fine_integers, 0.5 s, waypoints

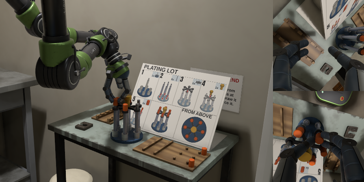R 429 -145 1011, -3 3 -100, -34 94 4, 11, tips 0 -15 145, 12 13 146, -12 13 146. L 610 -17 1009, 3 -34 -94, -75 -63 20, 44, tips 0 31 145, 12 -30 147, -12 -30 147. Camera -467 -916 1389, 77 58 -28, 61 -80 3
42928,-14511,101138,5466,-30669,-606,1062,0,-1468,14545,1151,1323,14624,-1152,1284,14577,60994,-1728,100870,25769,-11623,2487,4383,0,3082,14535,1151,-2998,14667,-1152,-3026,14677

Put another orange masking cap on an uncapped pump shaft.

42888,-14512,100020,5458,-30677,-607,0,0,-946,14328,1152,928,14525,-1151,969,14517,60981,-1730,100874,25771,-11650,2475,4384,0,3042,14515,1151,-2971,14659,-1152,-3029,14699
